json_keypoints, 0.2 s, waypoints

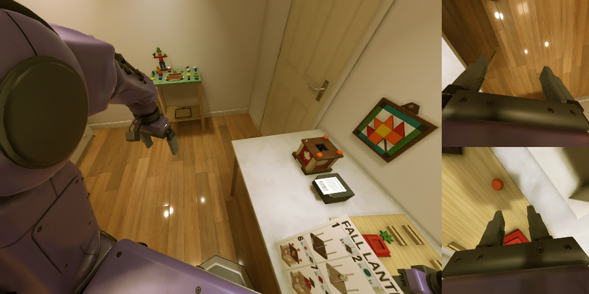R 269 -482 106, 0 1 -100, 11 99 1, 42. L 401 329 329, 0 0 -100, 0 100 0, 94. Base. Camera 126 23 714, 64 20 -74, 30 -95 0
{"right": {"points": [269.2, -482.8, 225.8, 266.0, -512.6, 105.6, 272.9, -451.3, 106.0]}, "left": {"points": [401.3, 329.4, 448.9, 401.2, 386.4, 328.8, 401.2, 272.4, 328.9]}, "base": [0.0, 0.0, 0.000]}

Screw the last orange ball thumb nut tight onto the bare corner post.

{"right": {"points": [232.2, -505.4, 191.8, 232.6, -536.7, 71.9, 230.8, -475.1, 71.7]}, "left": {"points": [400.9, 329.6, 448.9, 400.9, 386.7, 328.9, 400.9, 272.7, 328.8]}, "base": [-0.1, 0.0, 0.000]}
